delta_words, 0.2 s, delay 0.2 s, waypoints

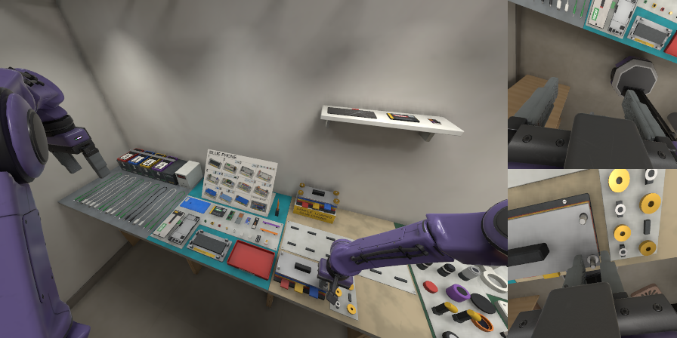R 260 695 233, 0 100 0, 94 0 -35, 24. L -479 298 390, 0 100 0, 98 0 -21, 94. Base. Camera 766, 0 60 80, 100 0 0

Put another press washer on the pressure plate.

R right 29 up 37 away 12 tipright 1 L right 0 tipaway 0 B500500500
